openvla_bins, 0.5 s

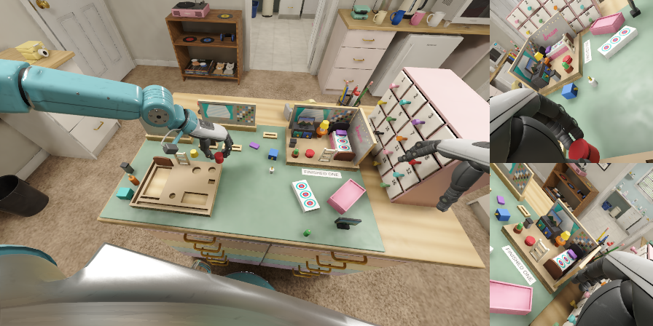R 377 35 379, 0 59 81, -10 -80 59, 96, tips 15 -12 123, 21 106 124, 4 106 125. L -83 -27 559, 1 59 81, -94 29 -20, 23, tips 16 -28 125, 24 -66 125, 6 -66 126. Base. Head 14 54. Camera 524, 0 -59 -81

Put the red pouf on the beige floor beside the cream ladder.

128 128 128 128 128 128 255 128 128 128 128 128 128 128 128 128 76 146 126 129 123 122 20 128 128 128 128 128 128 128 128 128 128 128 128 128 128
